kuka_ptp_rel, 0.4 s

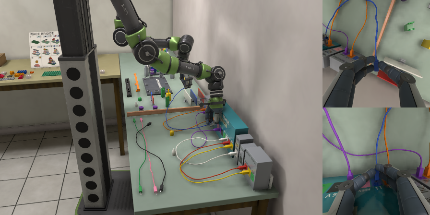R joints -14 16 57 -29 -77 -85, 513 -136 837, -11 18 -98, -26 94 21, 2, tips 0 -10 145, 12 6 145, -12 12 148. L joints -16 -7 99 -20 -105 -51, 412 136 921, 16 -23 -96, -39 88 -28, 6, tips 0 12 145, 12 -11 146, -12 -10 147. Torso joints 816. Base. Camera 305 -1334 1508, -2 90 -44, 100 2 -2

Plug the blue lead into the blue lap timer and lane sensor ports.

R: PTP_REL {A1 0.11, A2 1.63, A3 -2.31, A4 -0.08, A5 0.62, A6 0.22}
R: GRIP(0.0)
R: SET_thumb({thumb_x 0.0, thumb_y 3.3, thumb_z -2.1})
R: SET_index({index_x 0.0, index_y -3.1, index_z -1.4})
R: SET_middle({middle_x 0.0, middle_y -3.2, middle_z -2.3})
L: PTP_REL {A1 0.03, A2 0.07, A3 -0.09, A4 0.00, A5 0.01, A6 -0.03}
L: GRIP(0.0)
SET_base({forward -0.3, left -0.1, turn_left -0.04})
